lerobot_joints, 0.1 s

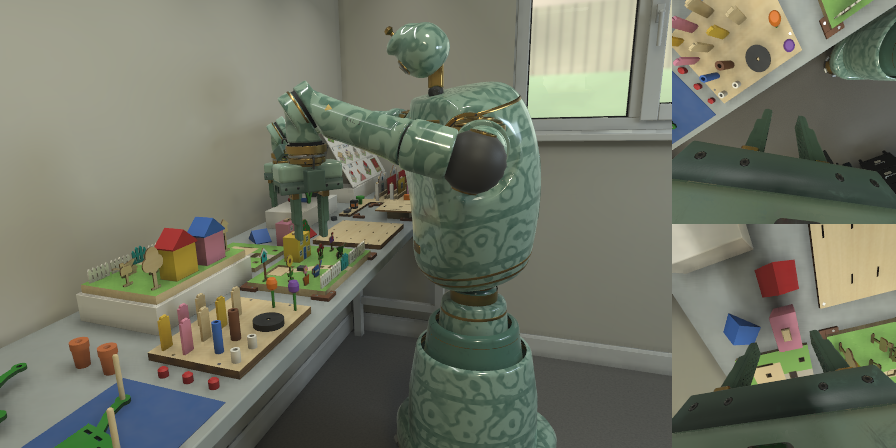R joints 112 51 -100 110 127 -103 32, 489 -239 108, 1 0 -100, -85 52 -1, 70. L joints 102 72 -73 110 146 -135 14, 453 380 187, 0 1 -100, -97 -26 0, 34. Torso joints 241. Base. Camera 499 1231 420, -10 -96 -25, -99 12 -5
{"right_j1.pos": 112.1, "right_j2.pos": 51.3, "right_j3.pos": -100.5, "right_j4.pos": 110.2, "right_j5.pos": 126.6, "right_j6.pos": -103.0, "right_j7.pos": 31.9, "right_grip.pos": 64, "left_j1.pos": 102.1, "left_j2.pos": 71.9, "left_j3.pos": -73.0, "left_j4.pos": 109.8, "left_j5.pos": 145.7, "left_j6.pos": -134.6, "left_j7.pos": 13.7, "left_grip.pos": 31, "t1.pos": 241.4, "forward.pos": 0.0, "left.pos": 0.0, "turn_left.pos": 0.0}

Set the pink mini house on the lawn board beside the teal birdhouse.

{"right_j1.pos": 111.5, "right_j2.pos": 51.5, "right_j3.pos": -100.8, "right_j4.pos": 110.4, "right_j5.pos": 125.4, "right_j6.pos": -102.0, "right_j7.pos": 31.4, "right_grip.pos": 64, "left_j1.pos": 102.0, "left_j2.pos": 71.9, "left_j3.pos": -73.0, "left_j4.pos": 109.8, "left_j5.pos": 145.5, "left_j6.pos": -134.5, "left_j7.pos": 13.6, "left_grip.pos": 31, "t1.pos": 242.0, "forward.pos": 0.0, "left.pos": 0.0, "turn_left.pos": 0.0}
